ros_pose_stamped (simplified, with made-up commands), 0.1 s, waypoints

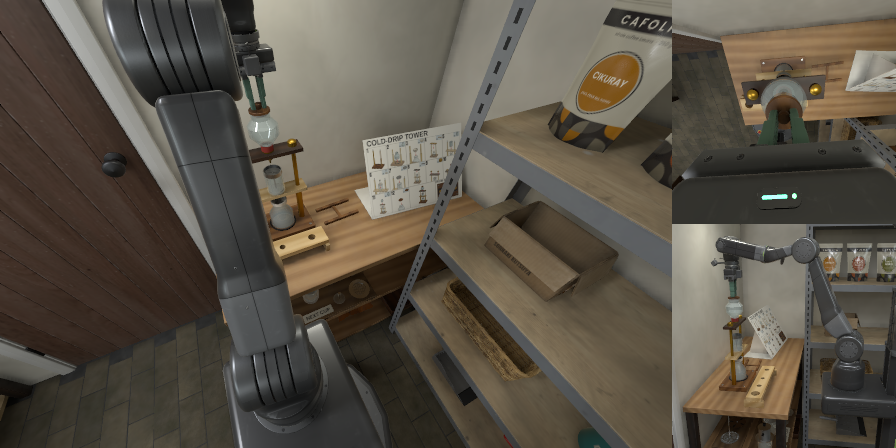R 603 -146 1184, 0 0 -100, 0 -100 0, 16. Base. Camera -96 -35 1458, 62 -29 -73, -43 -90 0
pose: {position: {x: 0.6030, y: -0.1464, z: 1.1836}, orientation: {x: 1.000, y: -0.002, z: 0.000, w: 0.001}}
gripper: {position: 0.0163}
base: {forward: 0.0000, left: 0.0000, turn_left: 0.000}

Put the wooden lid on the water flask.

pose: {position: {x: 0.6033, y: -0.1465, z: 1.1829}, orientation: {x: 1.000, y: -0.007, z: -0.002, w: -0.002}}
gripper: {position: 0.0363}
base: {forward: 0.0000, left: 0.0001, turn_left: 0.000}
